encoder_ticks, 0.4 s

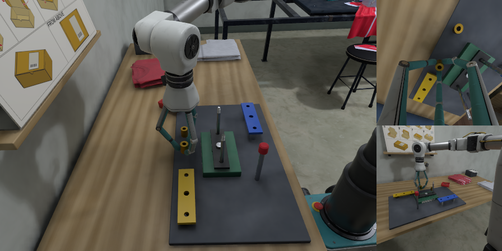R joints 91 20 -97 70 -90 81 56, 615 -13 59, 0 0 -100, -100 10 0, 17, tips 0 -15 198, 13 7 199, -13 7 199. Torso joints 315. Camera 626 473 542, -4 -77 -64, -100 8 -4
3087,2277,942,2848,1027,2973,2684,17,0,-15,198,13,7,199,-13,7,199,315

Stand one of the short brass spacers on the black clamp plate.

3171,2284,983,2929,1077,3061,2754,2,0,-10,196,4,4,195,-3,3,195,315
